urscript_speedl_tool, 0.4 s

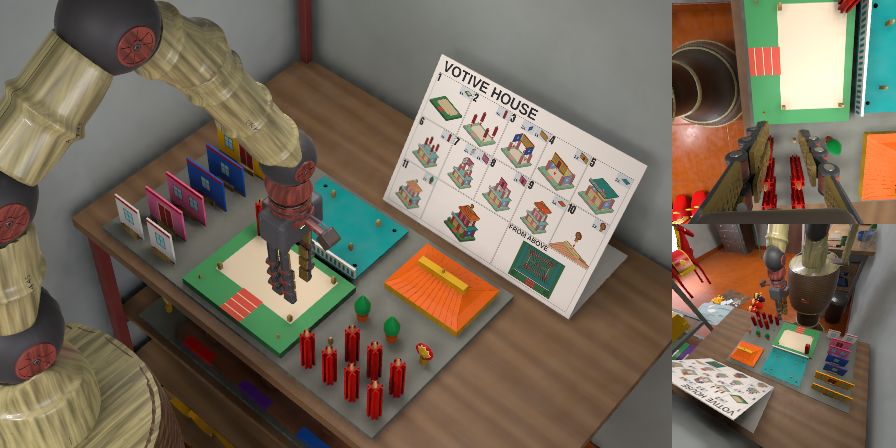R -68 1305 1044, 0 100 1, 67 -1 74, 36. Base. Camera 1461, 0 75 66, 100 0 0

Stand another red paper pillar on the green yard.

speedl(in_tool([-0.119, -0.071, 0.032, 0.00, 0.01, 0.00]), a=5)
rq_move(186)
set_base([0.000, 0.000, 0.000])
